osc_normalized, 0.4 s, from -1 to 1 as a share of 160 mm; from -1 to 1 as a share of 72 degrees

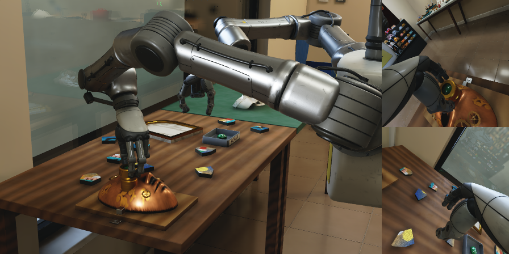R 564 -326 988, 0 0 -100, 100 -9 0, 57, tips 13 14 134, 26 87 135, 7 88 135, -11 43 71. L 613 31 918, 1 1 -100, 73 -68 0, 56, tips 13 -15 134, 26 -87 135, 7 -87 135, -11 -44 71. Base. Camera 46 1139 1389, 33 -90 -28, -94 -35 2

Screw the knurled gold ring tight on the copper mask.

[-0.001, 0.002, 0.001, 0.000, 0.000, 0.000, -0.11, 0.000, 0.000, 0.000, 0.000, 0.000, 0.000, 0.000, 0.000, 0.000, 0.000, 0.000, 0.000, -0.002, -0.003, -0.004, -0.005, 0.002, 0.664, -0.08, 0.000, 0.000, 0.000, 0.000, 0.000, 0.000, 0.000, 0.000, 0.000, 0.000, 0.000, 0.000, 0.000, 0.000, 0.000]
